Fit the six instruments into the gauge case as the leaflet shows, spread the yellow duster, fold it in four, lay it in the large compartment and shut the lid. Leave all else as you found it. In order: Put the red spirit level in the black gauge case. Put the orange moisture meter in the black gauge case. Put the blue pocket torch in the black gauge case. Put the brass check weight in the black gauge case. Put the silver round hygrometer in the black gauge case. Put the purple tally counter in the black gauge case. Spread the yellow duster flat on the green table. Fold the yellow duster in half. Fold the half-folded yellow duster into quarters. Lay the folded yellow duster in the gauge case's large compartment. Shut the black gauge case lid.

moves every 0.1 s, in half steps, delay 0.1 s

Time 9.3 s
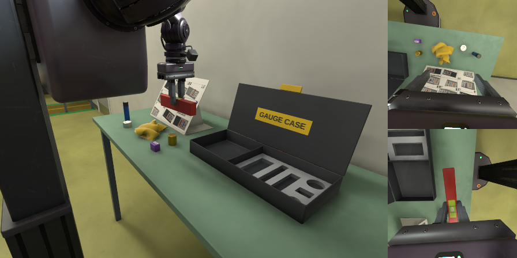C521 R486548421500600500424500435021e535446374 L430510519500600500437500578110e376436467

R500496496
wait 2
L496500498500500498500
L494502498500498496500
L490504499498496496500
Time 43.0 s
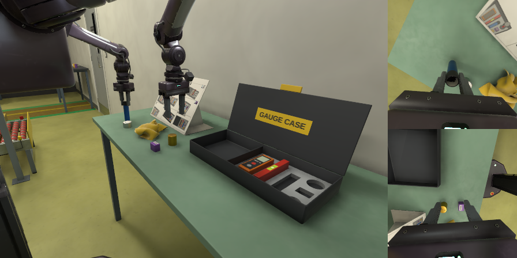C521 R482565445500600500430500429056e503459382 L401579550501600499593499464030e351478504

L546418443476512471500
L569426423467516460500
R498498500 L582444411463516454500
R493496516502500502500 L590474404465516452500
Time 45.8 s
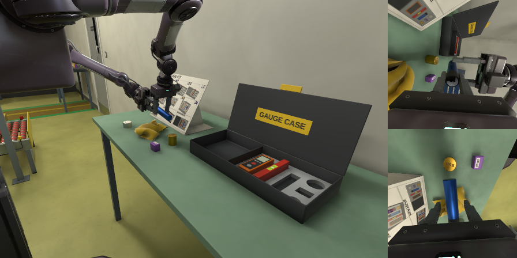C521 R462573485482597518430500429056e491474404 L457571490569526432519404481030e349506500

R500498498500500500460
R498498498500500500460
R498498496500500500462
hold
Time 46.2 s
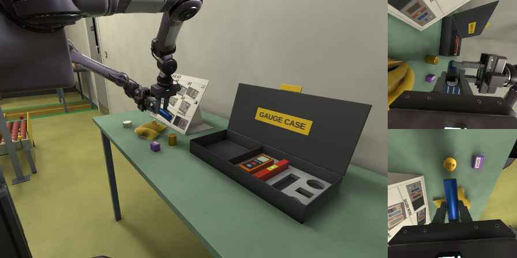C521 R462573485482597518430500429029e490474404 L457571490569526432519404481030e349506500

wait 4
L500498498500500500521
hold
R500498496
hold
hold
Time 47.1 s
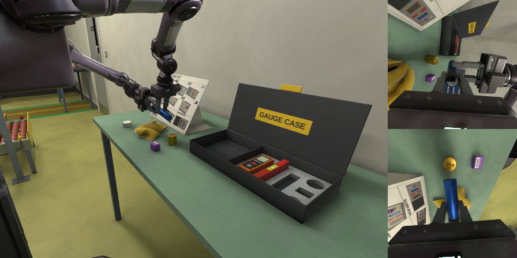C521 R462573485482597518430500429029e490474405 L457571490569526432519404481041e350506500

L500498496
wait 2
L492496503
L481492513
L470486526
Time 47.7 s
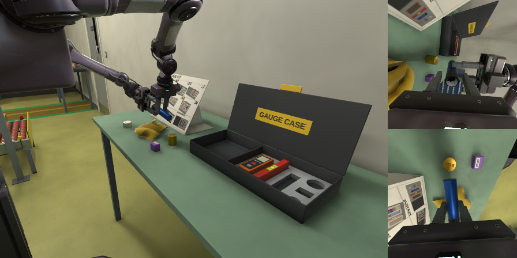C521 R462573485482597518430500429029e490474405 L456570491569526432519404481051e348505500

L462482534
R511498487500504500500 L462484534
R532500472498512500500 L470488526
R557502452496524500500 L475494520503496508521
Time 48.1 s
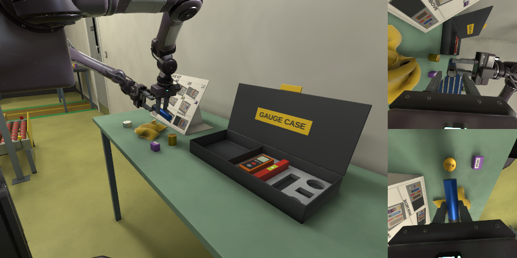C521 R464574483482597518428500431029e493474402 L448568499569526432519403482051e345502500

R578504433494534502500 L475502518507488522500
R591504422494540502500e550502435 L465512522512478535500
R595506418494542500500e544496433 L452518531515468549500e456454499
R595506418492542501500 L442520538518464557500
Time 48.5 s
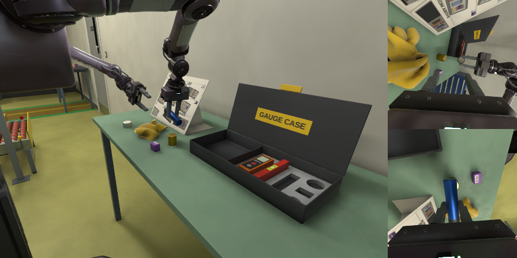C521 R482575469486597518412496452029e504474387 L442569504569544443540411479072e336494500

R597506418492542501500 L437520542520464561500
R599506418492542501500 L435522542520464563500
R601508417492542501500e522502438 L435520542520462563500
R599508418492542501500e516498443 L434518540520462563500
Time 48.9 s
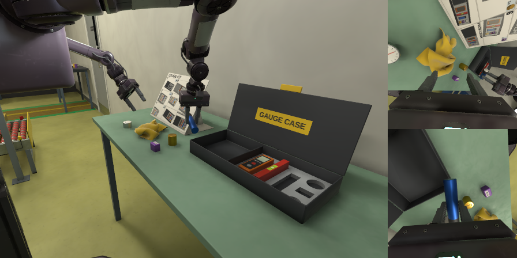C521 R503577452491598516402494483029e511475371 L428574514553579470580441486072e330487498

R597506418492544499500e513502447 L430518541520462563500
R597504418492544499500e511506449 L430520539520464561500
R599504418492542501500e507506457 L432522538520466559500
R597506418492542501500e506510464 L448530527515474547500
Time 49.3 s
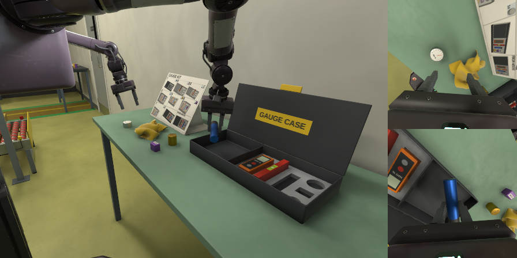C521 R525578434496599512401494516029e513475359 L413579523517598494598484506072e338485501

R597506418492544501500e504510470 L473540514508486526500
R595506418494544500500e501510482 L490536503503494510500
R595506418492542499500e503518484
R595502418492542499500e502526496 L498502496
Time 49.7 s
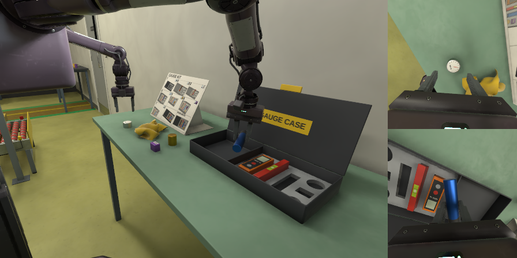C521 R547580416498600508412495548029e514478351 L407586526499600500599501516072e344487503

R595504416492542501500
R593508418492542501500
R585512426494538500500
R563520446494530498500
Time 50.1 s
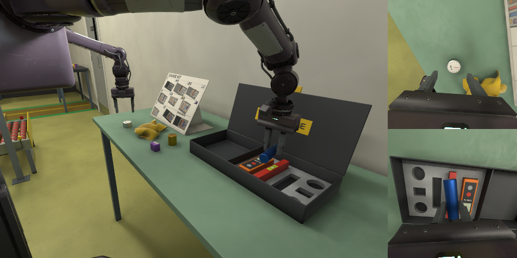C521 R568582398499600502432498573029e514483355 L407586526499600500599501516072e344487503

R532532470496516498500
R509530489
R498514498
hold
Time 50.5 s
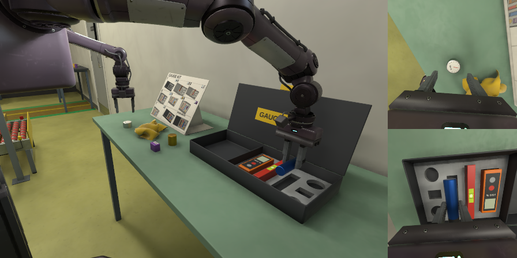C521 R575589393499600500440500580029e513489360 L407586526499600500599501516072e344487503

hold
hold
hold
hold
R492496499
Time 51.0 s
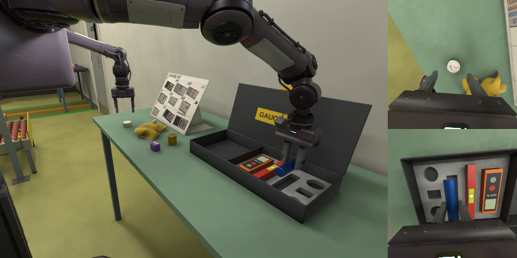C521 R575589393500600500440500580029e513489360 L407586526499600500599501516072e344487503

hold
R494496498 L496498500
hold
hold
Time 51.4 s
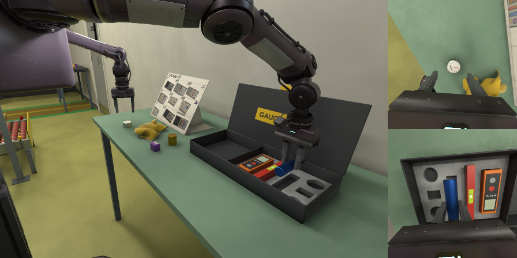C521 R574588393500600500440500580029e513489359 L407586526499600500599501516072e344487503

R494518498500502498500
R492540499
R492546499
R494538498502500500500
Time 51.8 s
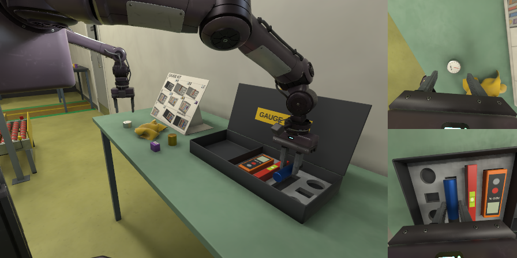C521 R574596393500600500440500580029e513493361 L407586526499600500599501516072e344487503

R496528498
R496520498
R496516496
R496516496
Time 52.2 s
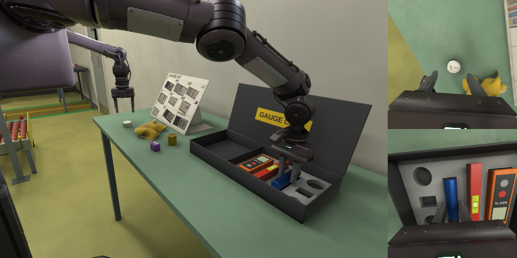C521 R574601393500600501440500580029e512497363 L407586526499600500599500516072e344487503

R496512498
hold
hold
hold
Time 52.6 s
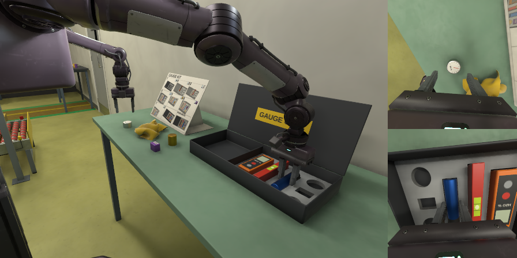C521 R573603393500600500440500580029e511499365 L407586526499600500599501516072e344487503

R498500498502502498510
R498500498500502498509 L500498498
hold
hold
R494500500
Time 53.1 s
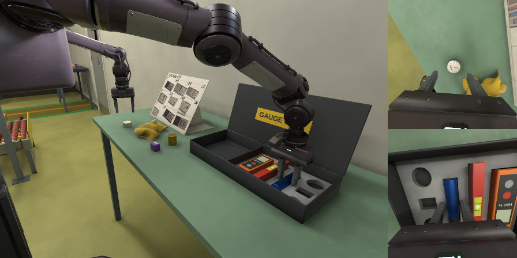C521 R574603393500600500441500581039e511499365 L407586526499600500599501516072e344487503

hold
R494486500
R494462500
R482444507502498500526e516450469
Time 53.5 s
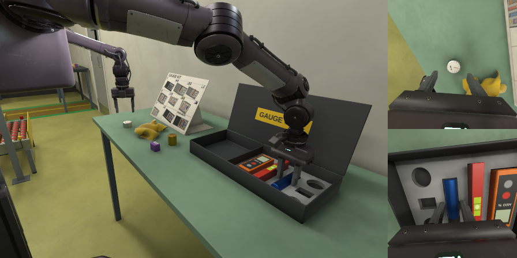C521 R573601394500600500441500581038e512496363 L407586526499600500599501516072e344487503

R457436525502496500500
R433446544500494500500
R416466563500494500500
R407482574500492502500
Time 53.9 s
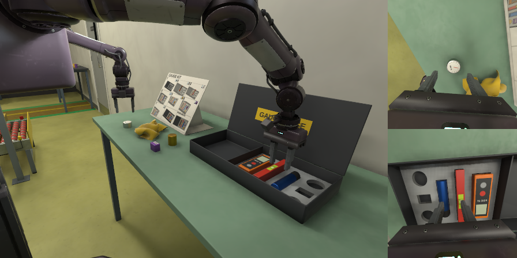C521 R563589401501600501438500579055e514486354 L407586526499600500599501516072e344487503

R405486574498492502500e500492524
R405486574500492500500e500490530
R404486572500492500500e496492536
R402488572500490500500
